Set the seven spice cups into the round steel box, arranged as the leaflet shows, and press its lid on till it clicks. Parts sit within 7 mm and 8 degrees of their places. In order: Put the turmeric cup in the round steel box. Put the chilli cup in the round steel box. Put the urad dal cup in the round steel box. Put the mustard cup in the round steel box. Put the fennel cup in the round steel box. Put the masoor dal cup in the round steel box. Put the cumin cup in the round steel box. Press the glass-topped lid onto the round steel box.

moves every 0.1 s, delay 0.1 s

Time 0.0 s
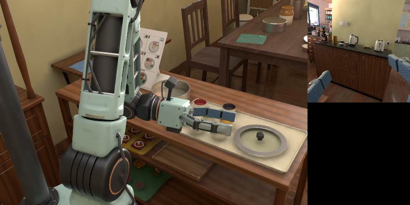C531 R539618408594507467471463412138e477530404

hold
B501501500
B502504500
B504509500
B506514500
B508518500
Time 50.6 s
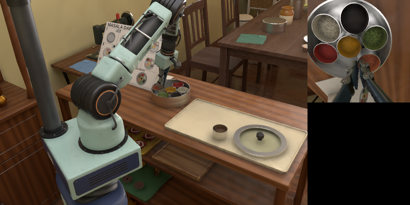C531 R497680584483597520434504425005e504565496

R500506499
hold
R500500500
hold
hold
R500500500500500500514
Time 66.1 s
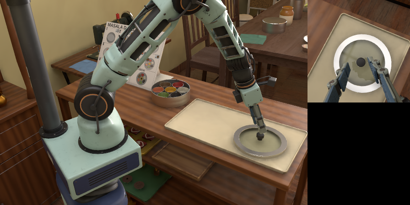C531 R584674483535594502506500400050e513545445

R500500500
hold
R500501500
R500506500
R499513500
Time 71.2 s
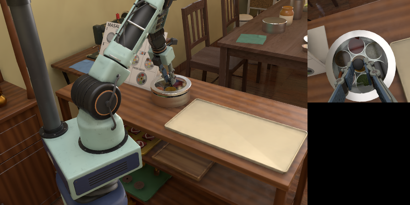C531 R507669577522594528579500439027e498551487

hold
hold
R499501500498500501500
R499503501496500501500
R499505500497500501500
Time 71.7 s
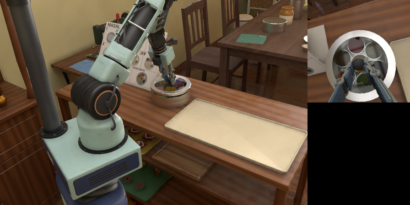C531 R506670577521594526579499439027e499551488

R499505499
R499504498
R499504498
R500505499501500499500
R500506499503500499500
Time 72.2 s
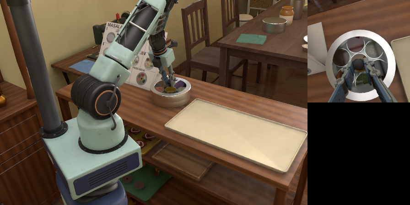C531 R506673576521594526579499439027e499553489

R500503500
hold
R500500500
hold
hold
R500501500
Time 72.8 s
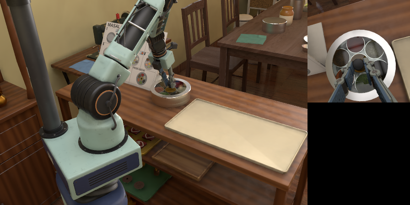C531 R506674576521594528579500439027e499553490

R500504500
R500506499
R500508499
R500509499500500500500
hold
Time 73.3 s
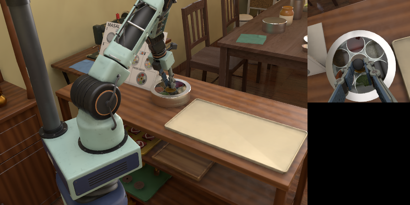C531 R506675576522593529579500439027e498553490

hold
R500502499
R500498499
R500496499
hold
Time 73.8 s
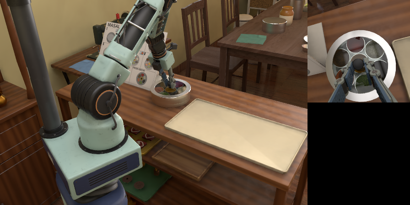C531 R506675576521594528579500439027e498553490

hold
hold
R500499499
hold
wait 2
R500499499500500500533
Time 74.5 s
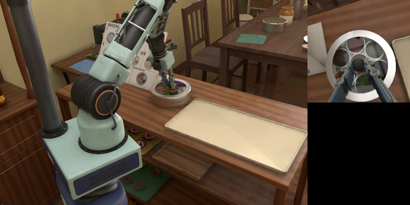C531 R506675576521594528579500439027e498553490

hold
hold
hold
hold
hold
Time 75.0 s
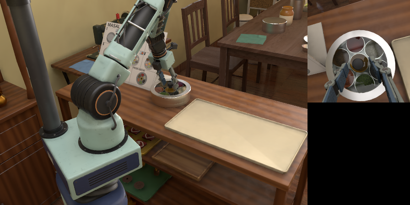C531 R506674576521594528579500439060e498553489

R500496500
R500483500
R499469497
R495459487
R491456477
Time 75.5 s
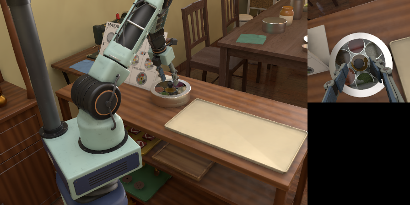C531 R506667576521594528579500439060e498549486

R488461468
R488470468
R491480476
R494489485499500500500
R498496493
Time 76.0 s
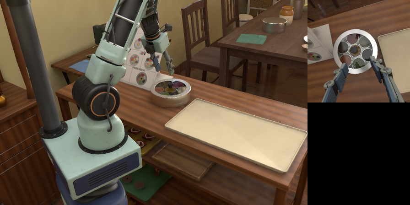C531 R500649562522593529579500439060e489534469

hold
R500501500
hold
hold
hold
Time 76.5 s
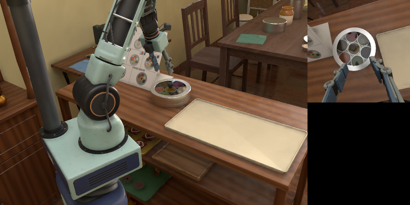C531 R499648560521594528579500439060e488533468

hold
hold
hold
hold
hold
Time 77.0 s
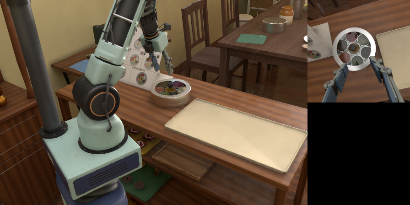C531 R500648560521594528579500439060e488533468

hold
hold
hold
hold
hold
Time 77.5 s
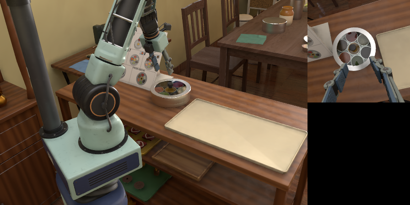C531 R500648560521594528579500439060e488533468

done
